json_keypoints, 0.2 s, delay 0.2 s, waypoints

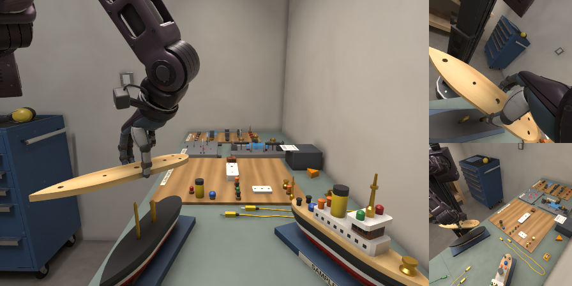R 153 -461 198, -6 3 -100, 17 99 2, 53, tips 13 6 105, 20 72 105, 5 72 105, -9 35 47, -18 35 43. Base. Camera -110 -840 357, 77 58 -26, 60 -80 -1
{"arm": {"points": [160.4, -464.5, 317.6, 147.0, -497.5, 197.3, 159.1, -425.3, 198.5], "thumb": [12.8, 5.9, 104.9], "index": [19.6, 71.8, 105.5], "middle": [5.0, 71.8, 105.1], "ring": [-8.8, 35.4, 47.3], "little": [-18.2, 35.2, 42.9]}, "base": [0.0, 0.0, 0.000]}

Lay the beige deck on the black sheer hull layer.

{"arm": {"points": [162.9, -457.8, 318.2, 155.4, -485.3, 198.0, 154.9, -426.4, 199.0], "thumb": [14.8, 36.2, 99.7], "index": [18.6, 56.6, 104.2], "middle": [5.3, 56.7, 102.8], "ring": [-8.9, 35.6, 47.1], "little": [-17.7, 34.4, 43.4]}, "base": [-0.4, 0.5, 0.000]}
